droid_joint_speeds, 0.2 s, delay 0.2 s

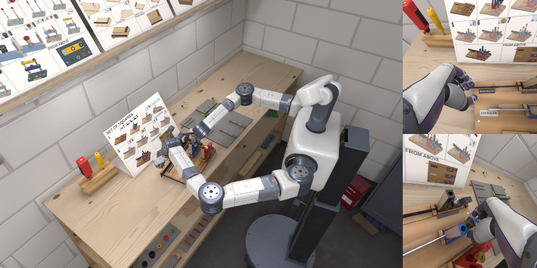R joints 88 9 -101 76 59 -98 122, 623 -53 92, 0 0 -100, 59 -81 0, 7, tips 15 31 124, 15 63 125, 7 44 68, -9 40 60, -22 40 54. L joints 86 36 -87 77 76 -62 67, 690 154 146, -13 -40 -91, -94 -25 24, 18, tips 15 -31 124, 21 -64 125, 4 -63 125, -12 -64 122, -27 -66 110. Torso joints 726. Base. Camera 172 970 1253, 26 -67 -70, -93 -36 -1

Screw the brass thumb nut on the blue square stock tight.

[0.08, 0.58, -0.13, 0.45, -0.16, 1.41, -1.76, 0.87, 0.000, -0.005, 0.000, -0.002, 0.001, 0.000, 0.000, -0.005, 0.015, 0.000, 0.000, 0.015, -0.001, 0.000, 0.009, -0.02, 0.00, 0.00, -0.02, 0.01, 0.02, -0.03, 0.81, 0.000, 0.000, 0.000, 0.000, 0.000, 0.000, 0.000, 0.000, 0.000, 0.000, 0.000, 0.000, 0.000, 0.000, 0.000, 0.005, 0.000, 0.000, 0.00]
